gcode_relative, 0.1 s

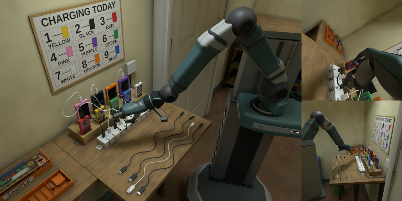R 272 -601 121, -2 -52 -85, 51 -74 44, 17, tips 17 25 106, 17 69 108, 7 44 74. Base. Camera 936 -322 749, -79 -18 -59, -23 97 0

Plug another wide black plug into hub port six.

G91 G1 X5.3 Y4.2 Z-3.3 A2.4 B-3.3 C-1.6 S16.9
